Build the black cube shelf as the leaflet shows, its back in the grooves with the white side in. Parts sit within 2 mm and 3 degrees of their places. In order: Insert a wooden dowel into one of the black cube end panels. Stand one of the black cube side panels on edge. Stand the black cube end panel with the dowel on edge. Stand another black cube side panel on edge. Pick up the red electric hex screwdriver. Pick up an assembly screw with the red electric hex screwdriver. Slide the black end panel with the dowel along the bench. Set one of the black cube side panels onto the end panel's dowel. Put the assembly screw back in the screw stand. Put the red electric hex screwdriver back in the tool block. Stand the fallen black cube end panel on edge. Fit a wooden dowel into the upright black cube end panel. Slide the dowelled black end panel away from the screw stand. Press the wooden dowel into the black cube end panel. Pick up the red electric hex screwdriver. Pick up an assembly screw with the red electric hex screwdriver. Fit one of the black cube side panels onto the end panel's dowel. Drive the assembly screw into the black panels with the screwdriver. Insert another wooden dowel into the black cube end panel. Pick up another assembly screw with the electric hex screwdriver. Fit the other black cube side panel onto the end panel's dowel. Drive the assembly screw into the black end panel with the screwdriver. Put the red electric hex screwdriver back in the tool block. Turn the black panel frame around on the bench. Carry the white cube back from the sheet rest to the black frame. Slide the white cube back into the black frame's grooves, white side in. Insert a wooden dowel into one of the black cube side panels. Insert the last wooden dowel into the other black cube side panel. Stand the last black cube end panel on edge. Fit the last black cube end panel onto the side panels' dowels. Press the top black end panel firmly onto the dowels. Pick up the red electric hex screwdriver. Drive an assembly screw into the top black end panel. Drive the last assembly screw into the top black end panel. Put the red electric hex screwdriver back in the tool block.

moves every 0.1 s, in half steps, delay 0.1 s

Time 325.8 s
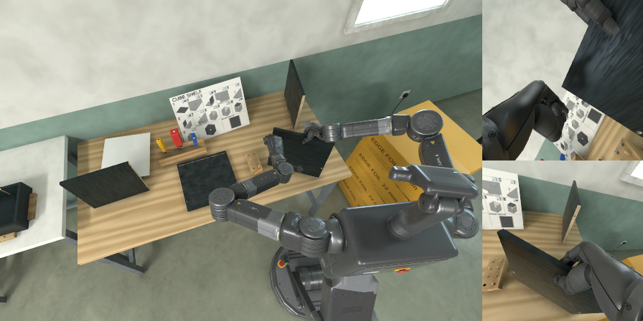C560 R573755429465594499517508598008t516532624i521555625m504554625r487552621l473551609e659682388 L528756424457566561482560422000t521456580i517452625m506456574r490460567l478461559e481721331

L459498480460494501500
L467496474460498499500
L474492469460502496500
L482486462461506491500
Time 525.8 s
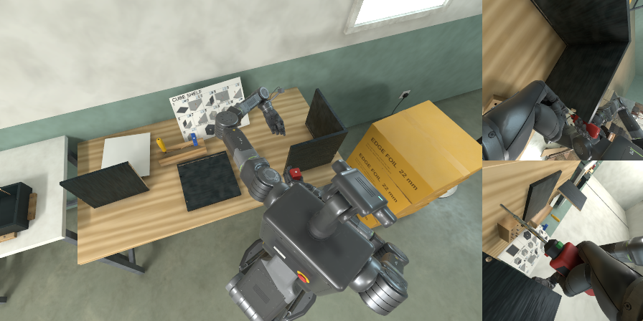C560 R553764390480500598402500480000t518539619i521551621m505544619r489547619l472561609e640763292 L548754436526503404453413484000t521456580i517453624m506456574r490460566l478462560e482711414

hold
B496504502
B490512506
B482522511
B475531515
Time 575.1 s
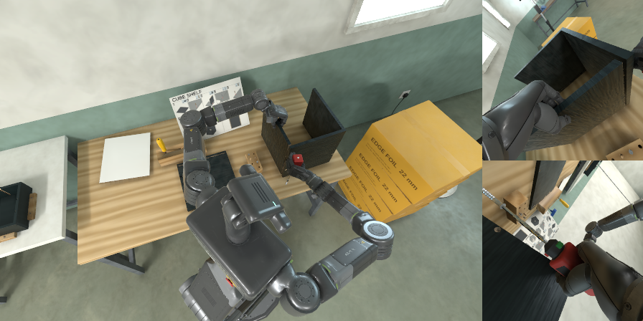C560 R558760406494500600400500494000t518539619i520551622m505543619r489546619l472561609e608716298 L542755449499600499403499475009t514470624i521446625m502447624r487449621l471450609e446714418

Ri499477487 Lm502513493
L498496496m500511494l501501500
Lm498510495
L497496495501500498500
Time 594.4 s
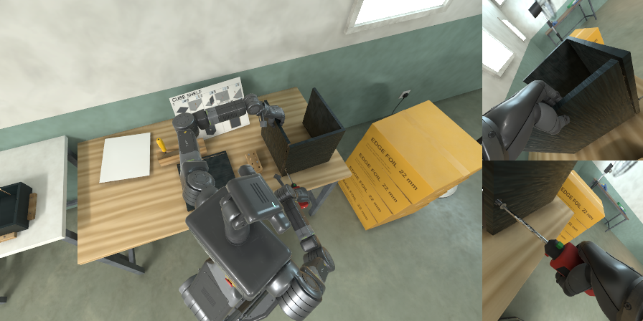C560 R568811374503600499591497541000t517538620i520549620m505543619r488546619l472562609e573768289 L542755449514599505404515475009t512469624i520445625m502446625r487446622l470446610e439715416

hold
hold
R497496500 L504506488499500502500t505454474m499511494
R496496502 L504506488496500505500
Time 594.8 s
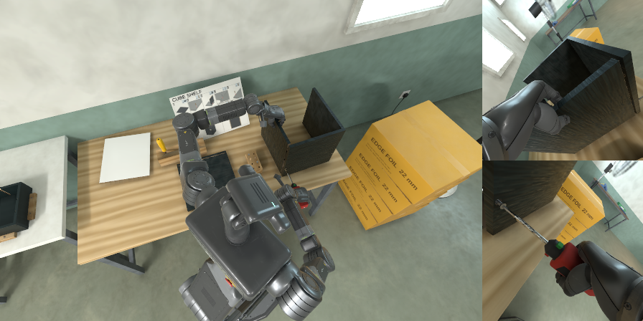C560 R568811374503600499591497541000t517538620i520549620m505543619r488546619l472562609e573768289 L542755450514599505404515475009t512469624i520445625m507446625r487446622l470446610e439715416

R496496505 L506506487495502506500
R496496505 L506506487495502506500
R495496506 L506506487497502507500
L506506487497500507500
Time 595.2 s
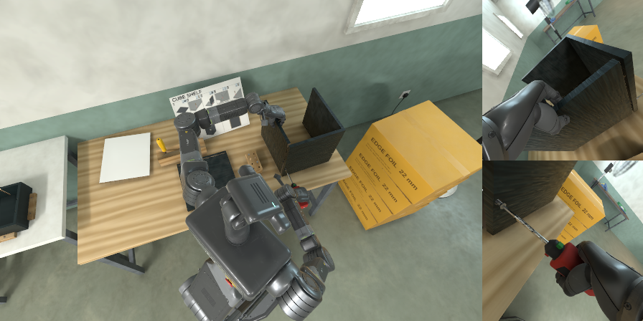C560 R568812374503600499591498541000t517538620i520549620m505543619r488546619l472562609e573768290 L542755450510599504404511474009t512468624i520445625m506445625r487446622l470447610e440715417

R494496508 L506508487497500507500
R492496509 L506508487495502506500
hold
Lm499512494l503502499
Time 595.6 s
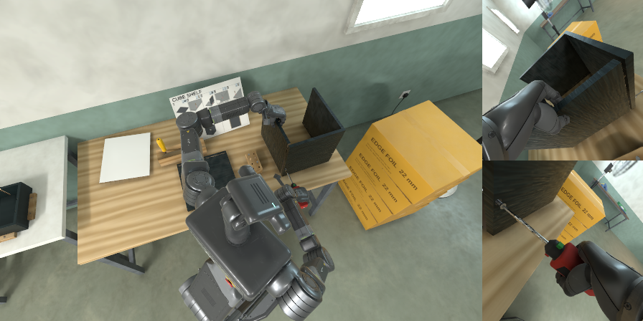C560 R568812374503600500591497541000t517538620i520549620m505543619r488546619l472562609e572768290 L542755450506600503404506474009t512469624i520445625m506445625r487446622l470447610e443715417

hold
hold
hold
hold
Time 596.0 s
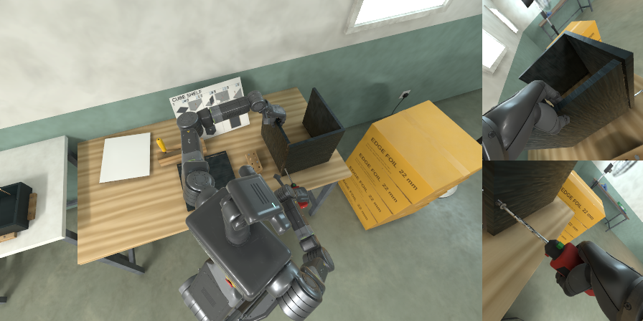C560 R568812374503600500591497541000t517538620i520549620m505543619r488546619l472562609e572768290 L542755450505600503404506474009t512469624i520445625m506445625r487446622l471447610e443715417

hold
hold
hold
R495494506
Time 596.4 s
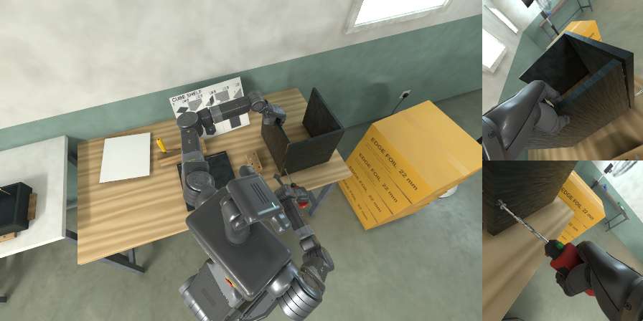C560 R568812374503600500591497541000t517538620i520549620m505543619r488546619l472562609e572768290 L541755450505600503404506474009t512469624i520445625m506445625r487446622l471447610e443715417

R494494508
R494494511
R493494512
hold
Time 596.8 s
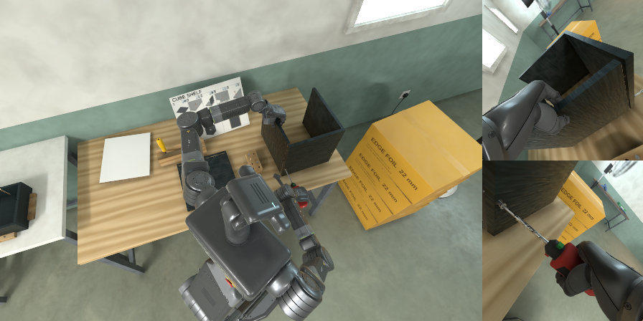C560 R568812375503600500591497541000t517538620i520549620m505543619r488546619l472562609e572768290 L541755450505600503404506474009t512469624i520445625m506445625r487446622l471447610e443715417

R492494514t503530485i499484494l501497499
R493494515
R493492515 Ll501503499
R493492515i499480491l501498500
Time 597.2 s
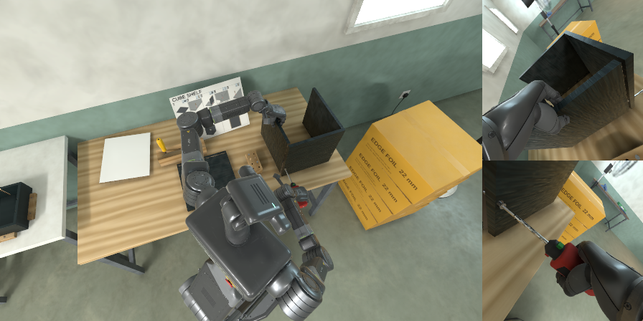C560 R568812375503600500591497541000t517538619i521551622m505543619r488546620l472561609e572768290 L541755450505600503404506474009t512469624i520445625m506445625r487446622l471447610e443715417

R492492514
hold
hold
hold
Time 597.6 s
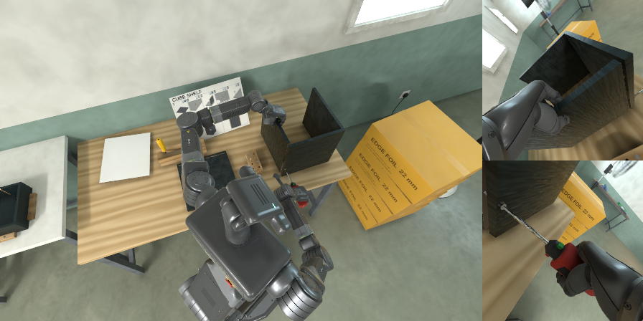C560 R567812375503600501591497541000t517539619i519552622m505543619r488547620l471562609e572768291 L541754450505600503404506474009t512469624i520445625m506445625r487447622l470447610e443715417

hold
hold
hold
hold
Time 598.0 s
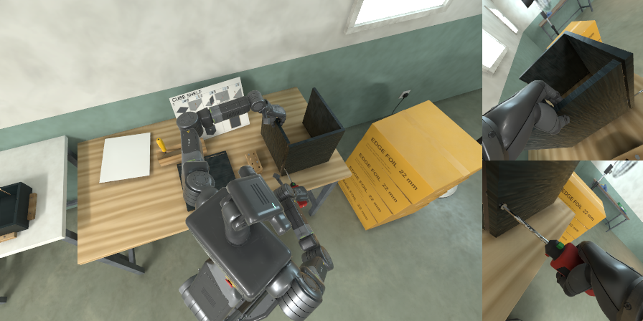C560 R567812376503600501591497541000t517539619i519553622m505543619r488547620l471561609e572768291 L541755450505600503404506474009t512469624i520445625m506445625r487447622l470447610e443715417

hold
R493494512
R494494513
hold
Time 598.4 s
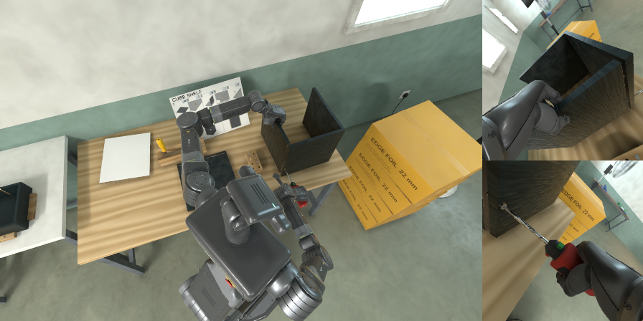C560 R567812376503600501591497541000t517539619i519553622m505543619r488547620l471561609e571768291 L541755450505600503404506474009t512469624i520445625m506445625r487447622l470447610e443715417

R494492513
R492492514
hold
R493492515
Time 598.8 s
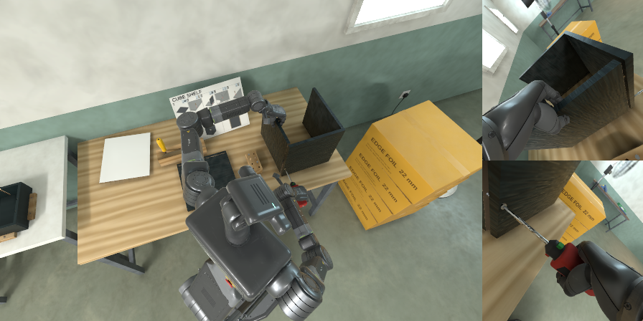C560 R567812376503600501591496541000t517539619i519553622m505543619r488547620l471561609e571768291 L541755450505600503404506474009t512469624i520445625m506445625r487447622l470447610e443715417

hold
hold
Li498527485l502501499
hold
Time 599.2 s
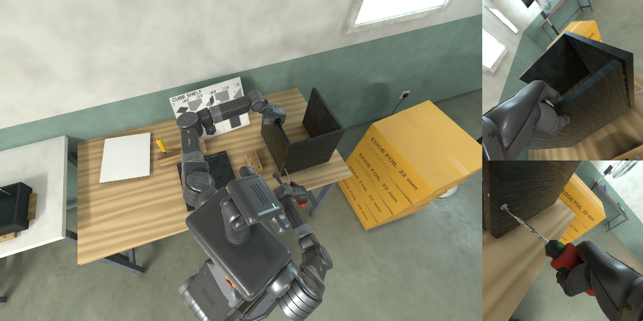C560 R567812377504600501591496541000t516539619i519553622m505543619r488547620l471561609e571768291 L541755450505600503404506474009t512469624i520445625m506445625r487447622l470447610e443715417

hold
hold
hold
Lt510454473i498526486m499513493l502503499
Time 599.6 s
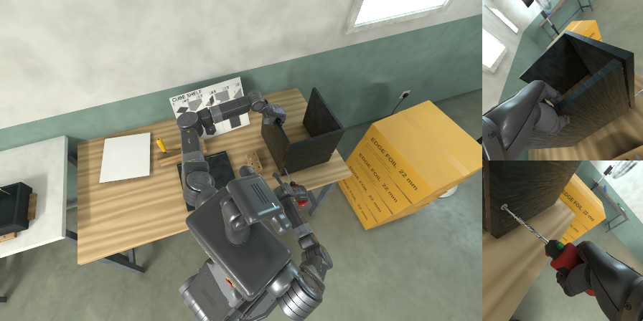C560 R567812377504600501591496541000t517539619i519553622m505543619r488547620l471561609e571768292 L541755450505600503404506474009t512469624i521445625m506445625r487446622l471447609e443715417

hold
hold
hold
hold
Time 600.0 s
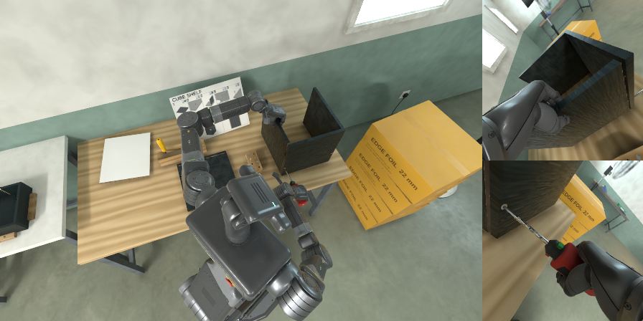C560 R567812377504600501591496541000t517539619i519553622m505543619r488547620l471561609e571768292 L542755451505600503404506474009t512469624i520445625m502446625r487446622l470447609e443715417

R494494508
R492494509
R493494512
R492494514
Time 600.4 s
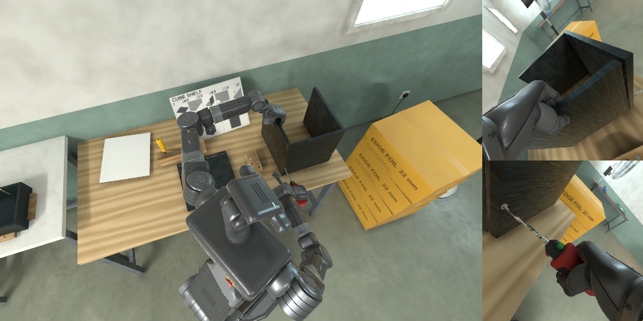C560 R567812377504600501591496541000t517539619i519553622m505543619r488547620l471561609e571768292 L542755450505600502403506475009t512469624i520445625m502446625r487446622l470447609e443715417

R490492515
R490492515
R491492518
R491492518
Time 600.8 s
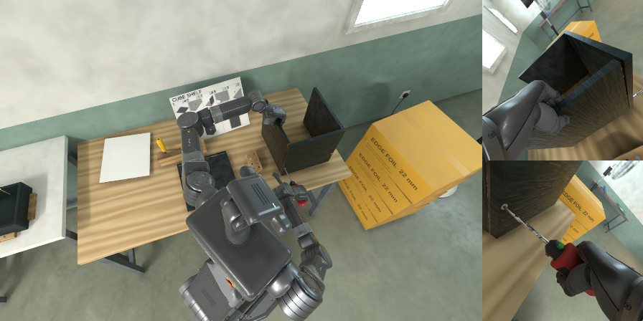C560 R567812378504600501591495541000t516539619i519553622m505544619r488547620l471562609e571768292 L542755450505600503403506475009t512469624i520445625m502446625r487446622l470447609e443715417

hold
hold
hold
hold
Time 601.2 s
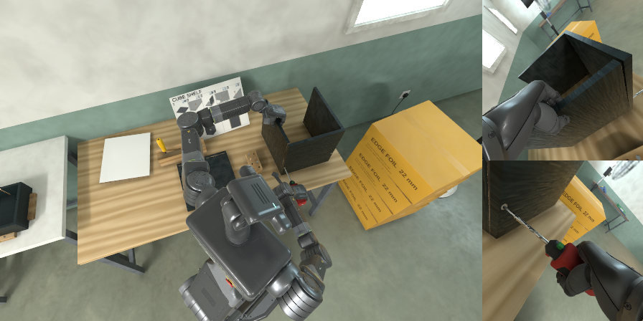C560 R567812378504600502591495541000t516539619i519553622m505544619r488547620l471562609e570768293 L542755450505600503403506475009t511469624i520445625m502446625r487446622l470447609e443715417

hold
hold
hold
hold
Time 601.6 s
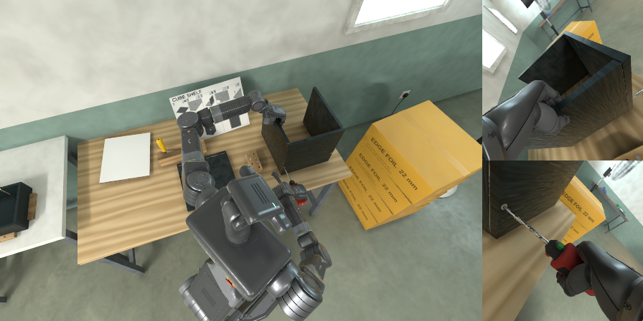C560 R567812379505600502591495541000t516539619i519553622m505544619r488547620l471562609e570768293 L542755450505600502403506475009t511469624i520445625m502446625r487446622l470447609e443715417

hold
hold
hold
hold
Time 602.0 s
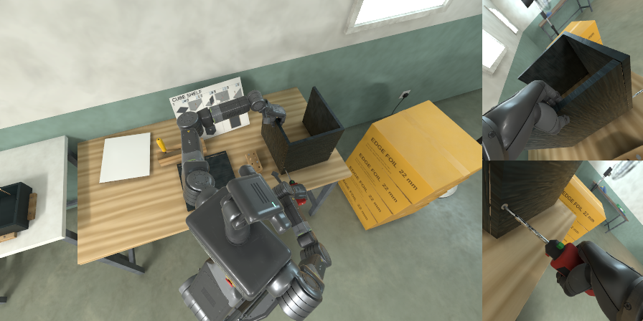C560 R567812379504600501591495541000t517539619i519553623m505544619r488547619l471561609e570768293 L541755451505600503403506474009t511469624i520445625m502446625r487446622l470447609e443715417

hold
hold
hold
hold
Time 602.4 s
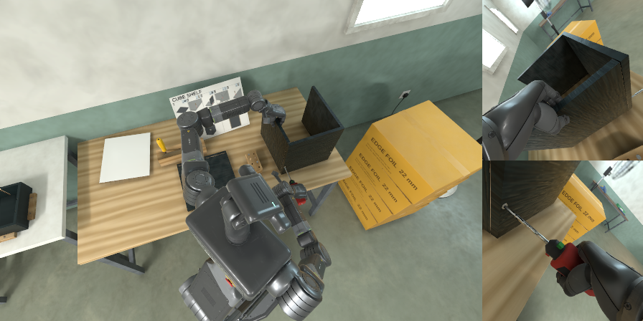C560 R566812379504600501591496541000t517539619i519553623m505544619r488546619l471561609e570768294 L541755451505600503404506474009t512469624i520445625m502446625r487447622l470447609e443715417

R492494509
R491494511
R490492512
R492492514
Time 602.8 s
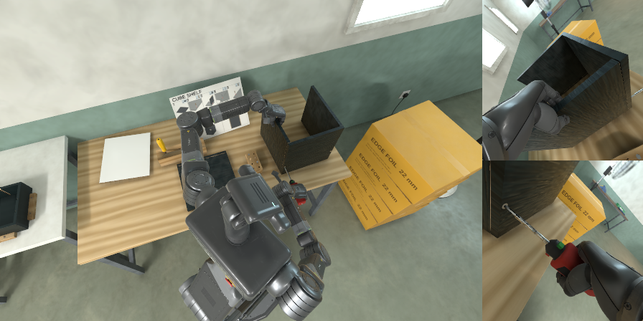C560 R566812379504600501591496540000t517539619i519553623m505544619r488546619l471561609e570768294 L541755451505600503404506474009t512469624i520445625m502446625r487447622l471448609e443715417

R490492515e499484527
R489492517e503480531
Re504476534
R489490520
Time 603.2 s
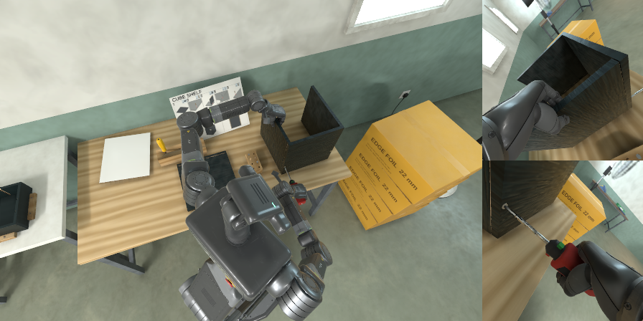C560 R566812379504600501591496540000t516539619i519553623m505544619r488546619l471561609e571767294 L541755451505600503404506474009t511469624i520445625m502446625r487447622l471448609e443715417

R489490520
hold
hold
hold
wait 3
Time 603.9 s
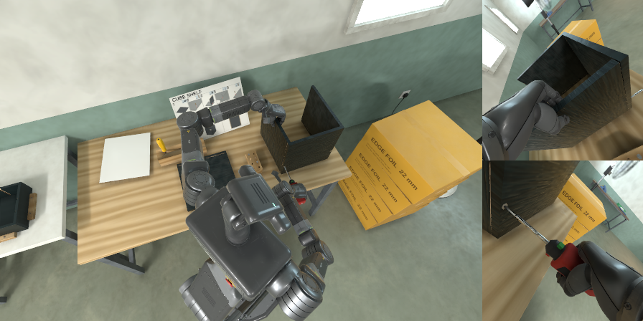C560 R566813380504600502591496540000t516539619i519553623m505544619r488546619l471561609e572766295 L541755451505600503404506474009t511469624i520445625m502446625r487447622l471447609e443715417

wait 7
R491490511
R492490507
R495490503
R496490502
R497492497e504490514
R498492496
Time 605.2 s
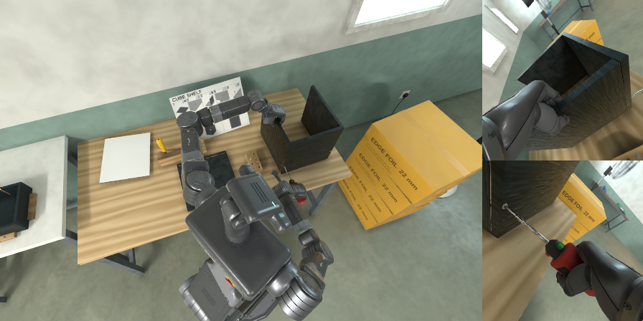C560 R566812380504600501591496540000t517539619i519553623m505544619r488546619l471561609e572766295 L541755451505600503404506474009t511469624i520445625m502446625r487447622l471448609e443715417

R498492496
R498494496
hold
hold
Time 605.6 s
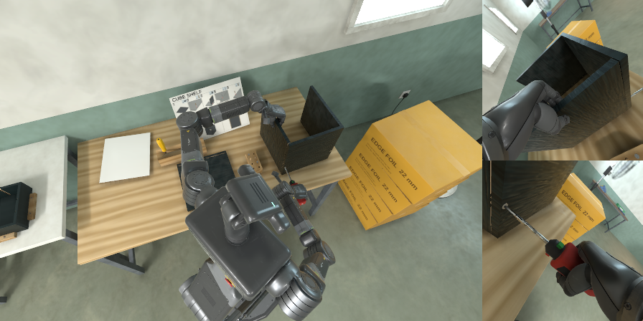C560 R567812378504600501591496540000t517539619i519553623m505544619r488546619l472561609e573765294 L541755450505600502404505474009t512469624i520445625m502446625r487447622l471448609e443715417

R496496499
hold
hold
hold
hold
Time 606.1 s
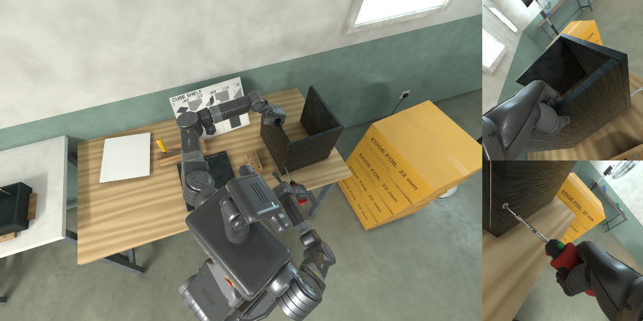C560 R567812378504600500591496541000t517539619i519553623m505544619r488546619l472561609e574765294 L541755450505600502404505474009t512469624i520445625m502446625r487447621l471448609e443715417

R493494502494498511500
R492494501493498512500
R492494501493500515500
R492496501493500515500
hold
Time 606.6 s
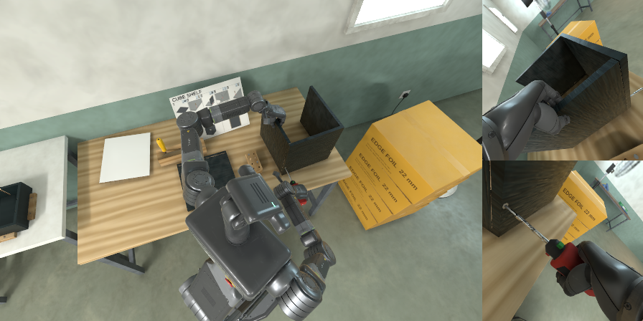C560 R567812378501600499591499541000t517539619i519553623m505544619r488546619l472561609e574765294 L541755450505600502404505474009t512469624i520445625m502446625r487447621l471448609e443715417

hold
hold
R492494501494500511500
R492494501492500514500
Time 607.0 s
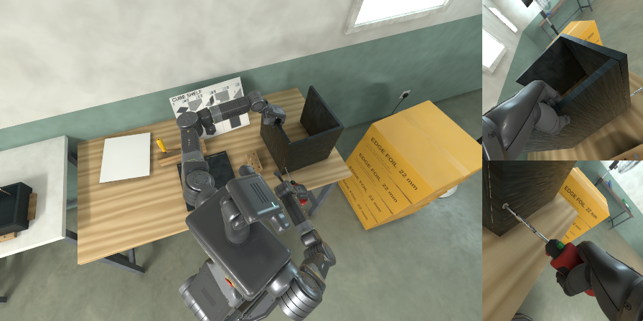C560 R567812378499600498591501541000t517539619i519553623m505544619r488546619l472561609e574765294 L541755450505600502404505474009t512469624i520445625m502446625r487447621l471448609e443715417

R490494500492498517500
R492494501492498517500
hold
R493494499494500511500
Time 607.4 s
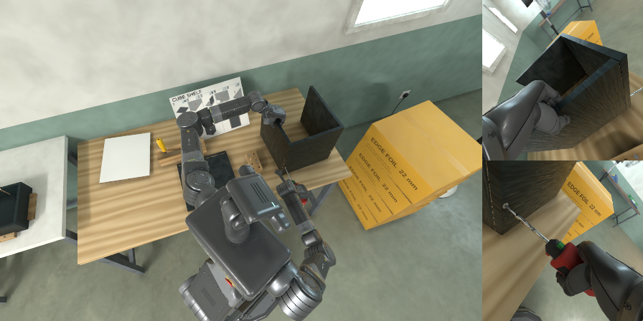C560 R566812378493600496591507541000t517539619i519553623m505544619r488546619l472561609e574765294 L541755450505600502404505474009t512469624i520445625m502446625r487447621l471448609e443715417

hold
hold
hold
Lt508453473l500501500
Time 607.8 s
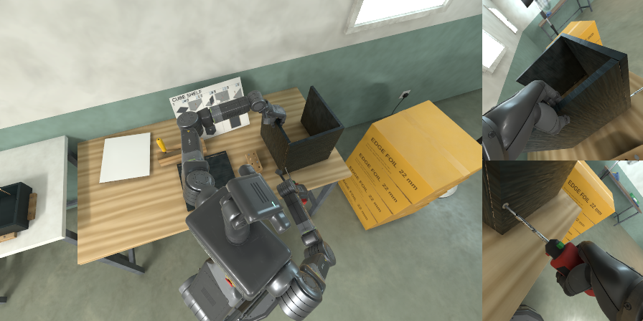C560 R566812377493600496591508541000t517539619i519553623m505544619r488546619l472561609e574765294 L542755450505600502403505474009t512469624i520445625m502446625r487447622l471448609e443715417

hold
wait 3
R496496502496498502500t502527486l500497499 L506506487499500502500
R496496502498498499500 L506504487497500503500
R497494500499500494500
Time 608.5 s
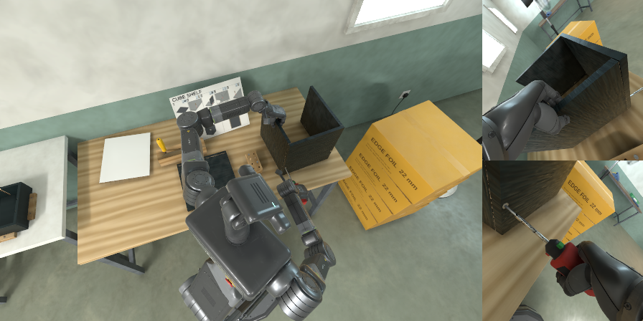C560 R566812377493600496591508541000t517539619i519553623m505544619r488546619l472561609e574765294 L541755450505600502404505474009t512469624i520445625m502446625r487447621l471448609e443715417

R498494499501500493500 L507502488497502503500
R500494500500500490500 L506502487497502503500
R501496498500498490500 L504500488496502505500
R500496497 L505498491
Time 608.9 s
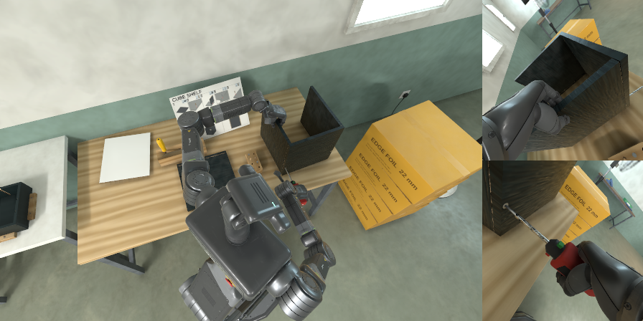C560 R566812377498600498591503541000t517540619i519553623m505544619r488546619l471560609e574766294 L542755449503600501403503474009t512469624i520445625m502446625r487447621l471449609e444715418

R501494493 L505496491498500506500
R500494487498500499500
R502496481
R505498478
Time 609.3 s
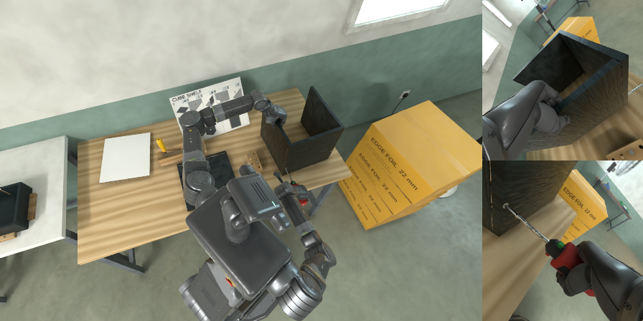C560 R567812377501600499591499541000t518540619i519553623m505544619r488546619l472560609e574766293 L542755449500600500403500474009t513469624i520445625m502446625r488448621l471449609e446714418

R506496479
R506496479
R506496479
hold
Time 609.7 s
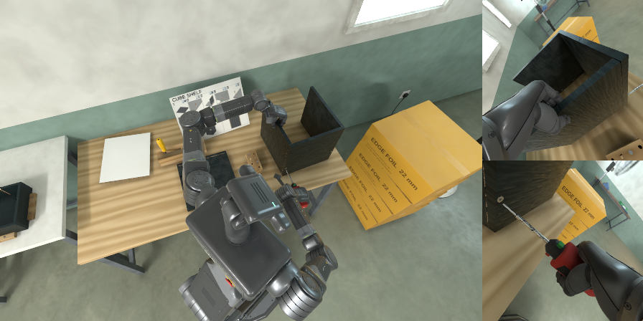C560 R568812373502600498591499541000t518540619i519553623m505544619r488546619l472560609e575767290 L542755449500600500403500474009t513469624i520445625m502446625r488448621l471449609e446714418

hold
Rt500527487i500478490l501499500
hold
hold
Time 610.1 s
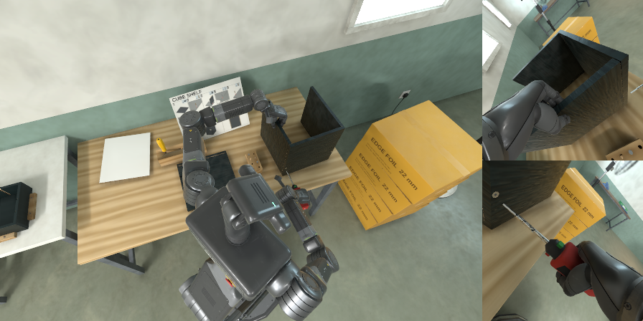C560 R569812372502600498591499541000t518539619i519553623m505544619r488546619l472560609e576767289 L542755449500600500403500474009t513469624i520445625m502446625r488448621l471449609e446714418

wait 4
Lt506453473
R505494497501498496500
R517492498502492491500
R530486498504484485500e529486490
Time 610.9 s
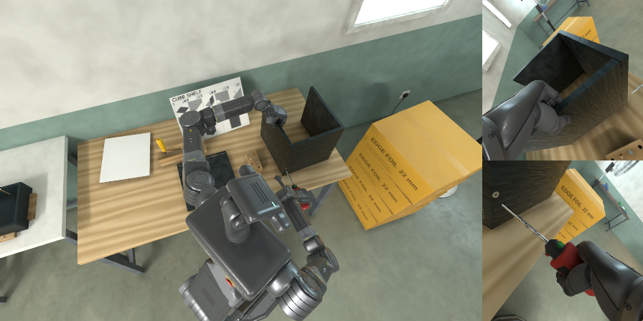C560 R569812372503600498591498541000t517539619i520553623m505544619r488546619l472561609e576767289 L542755449500600500403500474009t513469624i520445625m502446625r488448621l471449609e446714418

R544482500506476479500e542482483
R550478499509472473500e547480476 Le497496500
R554480500510470472500e545480472
R554478500510472472500e544478471
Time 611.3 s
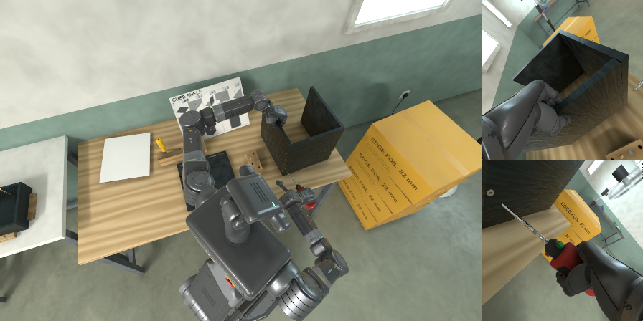C560 R576809372515599503583486553000t517539619i520553623m505544619r488546619l472561609e583764285 L542755449500600500403500474009t513469624i520445625m502446624r488448621l471449609e446714418

R554480500509472473500e542476470
R554478500507470472500
R550478502507470472500
R547476502508470471500
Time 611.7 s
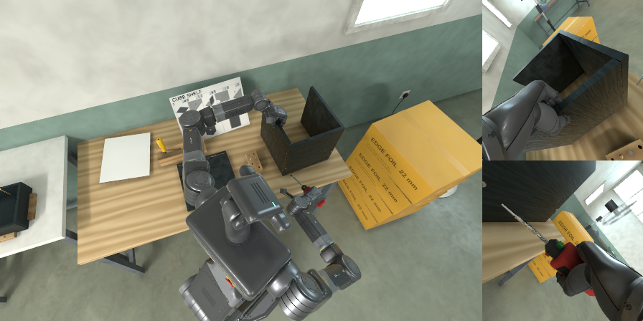C560 R589805373534593514565466568000t517539619i520553623m505544619r488546619l472561609e591759279 L542755449500600500403500474009t513469624i520445625m502446624r488448621l471449609e446714418

R540476504510470472500
R538472507510470472500
R532468511509470473500
R528466513509472473500
